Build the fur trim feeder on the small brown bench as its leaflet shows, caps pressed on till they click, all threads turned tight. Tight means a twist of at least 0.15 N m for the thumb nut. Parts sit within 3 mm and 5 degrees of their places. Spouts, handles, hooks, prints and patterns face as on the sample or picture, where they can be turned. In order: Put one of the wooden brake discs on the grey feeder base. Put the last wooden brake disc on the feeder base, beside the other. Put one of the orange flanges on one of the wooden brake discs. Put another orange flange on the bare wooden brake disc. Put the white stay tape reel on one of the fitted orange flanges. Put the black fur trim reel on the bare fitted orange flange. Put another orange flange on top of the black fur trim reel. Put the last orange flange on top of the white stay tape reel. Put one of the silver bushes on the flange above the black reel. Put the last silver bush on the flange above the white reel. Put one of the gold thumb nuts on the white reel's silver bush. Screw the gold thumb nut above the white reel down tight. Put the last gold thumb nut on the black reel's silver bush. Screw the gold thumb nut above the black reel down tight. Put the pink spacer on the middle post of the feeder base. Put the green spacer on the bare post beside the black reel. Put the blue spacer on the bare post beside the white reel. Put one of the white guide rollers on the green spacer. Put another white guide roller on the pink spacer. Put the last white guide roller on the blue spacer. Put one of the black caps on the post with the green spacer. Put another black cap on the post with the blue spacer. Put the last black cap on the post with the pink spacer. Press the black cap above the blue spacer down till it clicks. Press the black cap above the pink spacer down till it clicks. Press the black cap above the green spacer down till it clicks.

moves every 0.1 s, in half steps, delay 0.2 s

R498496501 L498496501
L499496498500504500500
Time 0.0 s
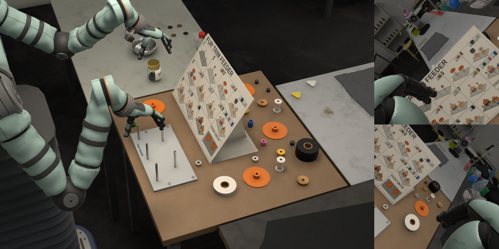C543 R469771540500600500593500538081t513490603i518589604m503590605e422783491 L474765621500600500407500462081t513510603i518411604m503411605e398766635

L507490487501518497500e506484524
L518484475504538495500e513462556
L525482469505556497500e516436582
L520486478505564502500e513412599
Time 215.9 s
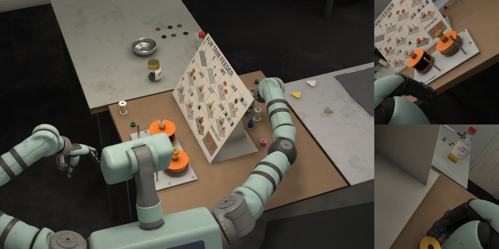C543 R555852652479598495474500597024t513521605i518557606m504557605e575816559 L419823551500600500427500432081t513511603i518411604m504411606e350797487

Rt501518495i499491497m500498499
Rm500497499
Rt502516496i500490497m500495499
hold
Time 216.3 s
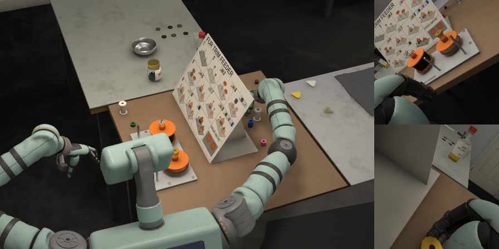C543 R555853652479598495474500597022t512521604i518555605m504556605e575816559 L419823551500600500427500432081t513511603i518411604m504411606e350797487

hold
hold
hold
hold
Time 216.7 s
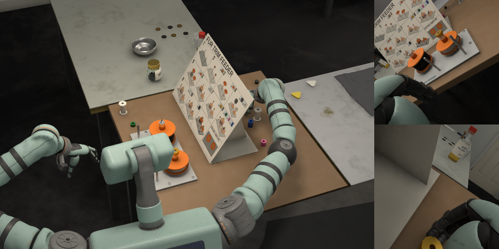C543 R555852652479598495474500597021t513522604i518555605m504556605e575816559 L419823550500600500427500432081t513511603i518411604m504411606e350797487

R500496496
R500490496
R498472496
R498450496
R498422496
R500400496502498499500
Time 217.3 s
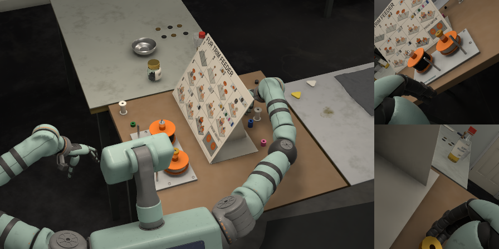C543 R555851652479598494474500597021t513522604i518555605m504557605e575815559 L420823551500600500427500432081t513511603i518411604m504411606e350797487

R500390491502494499500
R499388485500492500500
R499390476500490500500
R501390468502488499500
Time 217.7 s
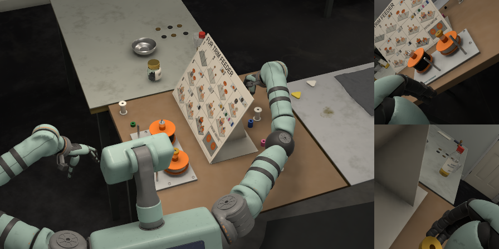C543 R555831652480598495472499596021t513522604i518555605m504557605e571807561 L419823551500600500427500432081t513511603i518411604m504411606e350797487

R503392462504488500500
R500394457505486502500
R491398453504486503500
R476404449504484503500
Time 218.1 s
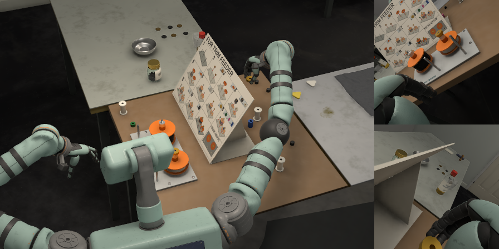C543 R556807646480598495464498593021t513522604i518555605m504557605e567795561 L419823551500600500427500432081t513511603i518411604m504411606e350797487

R453418444505482502500e510476486
R434434442505482502500e519492485
R419456443502482504500e514502493
R407474447501480502500e506506499
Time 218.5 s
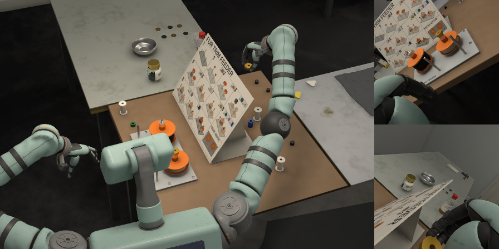C543 R549785635479598496452493587021t513522604i518555605m504557605e569786557 L419823551500600500427500432081t513511603i518411604m504411606e350797487

R399486449498478501500
R397496450497476499500
R397504450496476500500
R398508447495476498500
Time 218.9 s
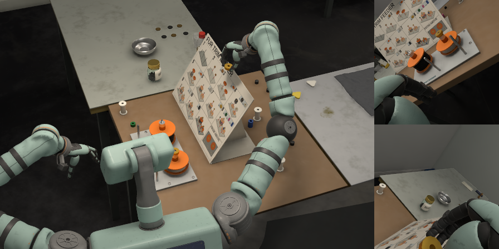C543 R531781625480598494441492581021t513522604i518555605m504557605e571787557 L419823550500600500427500432081t513511603i518411604m504411606e350797487

R401512444495478498500
R403516440495480498500
R409524437496482497500
R412530435496482497500t501515496m500494498
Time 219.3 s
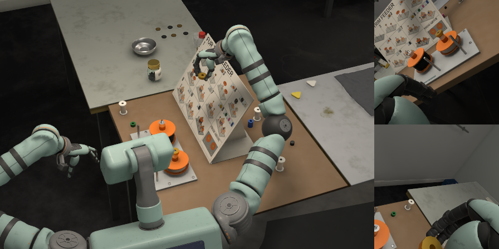C543 R510782613483598489428496569021t513522604i518555605m504557605e567788559 L419823551500600500427500432081t513511603i518411604m504411606e350797487

R416534433496484497500
R419536432497486499500
R427538434496488502500
R436540443496490502500
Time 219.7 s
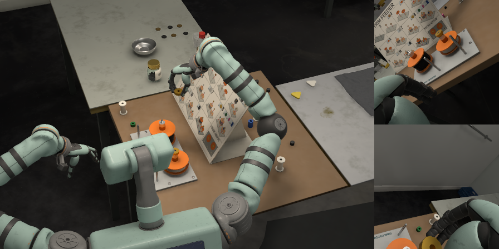C543 R491788600488598485420499560021t513522604i518555605m503556605e564790561 L419823551500600500427500432081t513511603i518411604m504411606e350797487

R454542459
R474542475498496501500
R489536488
R500528496
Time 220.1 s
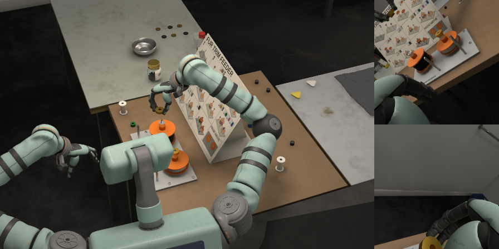C543 R477799588489598483416500554021t513522604i518555605m503556605e562794564 L419823550500600500427500432081t513511603i518411604m504411606e350797487

R501514497500500500500
R501502497
hold
hold
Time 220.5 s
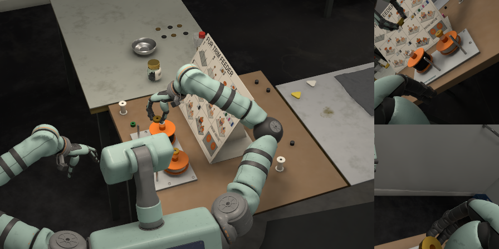C543 R476804587489598483415500553021t513522604i518555605m503556605e563797564 L419823551500600500427500432081t513511603i518411604m504411606e350797487

hold
hold
R503498501
hold
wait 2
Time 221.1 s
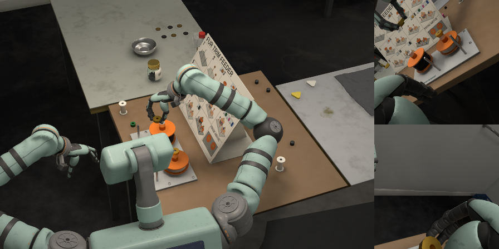C543 R476804587489598483415500553021t513522604i518555605m503556605e563797564 L419823550500600500427500432081t513511603i518411604m504411606e350797487

B500501496
B501504484
B502508467
B503512452
B504515442
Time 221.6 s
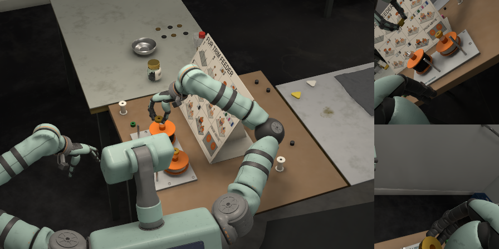C543 R478804587489598483416500555021t513522604i518555605m503556605e564797562 L421823552500600500426500433081t513511603i518411604m504411606e351797489

R501496497 B504516436
B504516436
B504515442
B503512453
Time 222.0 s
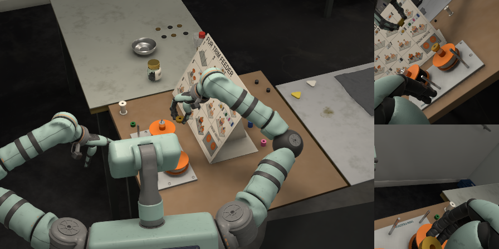C543 R497804587486598485427500568021t513522604i518555605m503556605e578797548 L434823562500600500415500447081t513511603i518411604m504411606e355797512

Rt502515496m501493497 B502508467
B501503484
hold
hold
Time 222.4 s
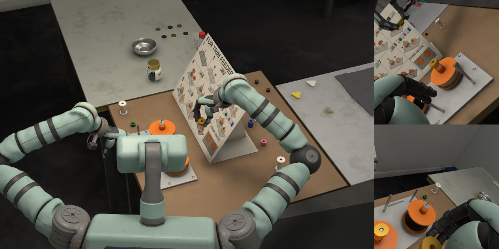C543 R513804584484598487438500578021t513522604i518555605m504556605e587797533 L447823568500600500409500459081t513511603i518411604m504411606e361797530

hold
hold
R485500510500496500500
R467504524500492500500
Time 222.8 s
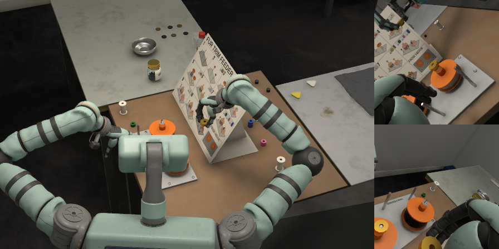C543 R514804584484598487438500579021t513522604i518555605m504556605e588797533 L448823568500600500408500460081t513511603i518411604m504411606e362797531

R448508538500484500500
R433512549500478500500
R426514552502472499500
R426514552503466501500
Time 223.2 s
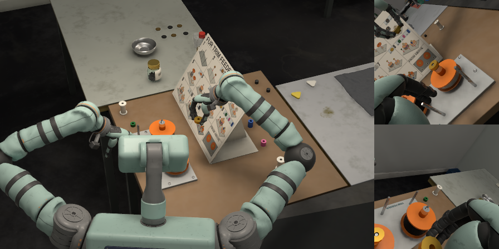C543 R507805589485598486433500574021t513521604i518555605m504556605e581798539 L448823568500600500408500460081t513511603i518411604m504411606e362797531

R426512552503466501500
R427514554502468499500
R433516549502474499500
R442520539501480502500
